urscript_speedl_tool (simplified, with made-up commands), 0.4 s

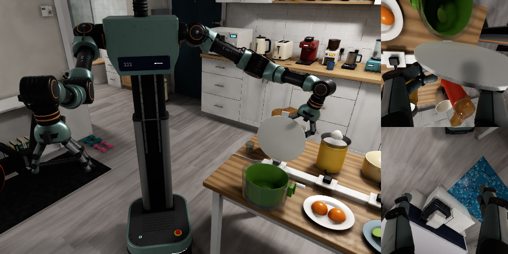R -376 445 623, 0 100 0, 99 0 13, 126, tips 0 -75 146, 12 74 147, -12 74 147. L 477 570 1049, -26 95 17, -80 -30 52, 23, tips 0 21 129, 12 -20 131, -12 -20 131. Camera 858, 0 46 89, 100 1 0

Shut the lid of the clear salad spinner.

right: speedl(in_tool([0.000, 0.000, 0.000, 0.00, 0.00, 0.00]), a=5)
right: rq_move(0)
right: set_thumb([0.000, 0.000, 0.000])
right: set_index([0.000, 0.000, 0.000])
right: set_middle([0.000, 0.000, 0.000])
left: speedl(in_tool([0.154, 0.008, 0.007, 0.15, 0.22, -0.62]), a=5)
left: rq_move(207)
left: set_thumb([0.000, 0.000, 0.000])
left: set_index([0.000, 0.000, 0.000])
left: set_middle([0.000, 0.000, 0.000])
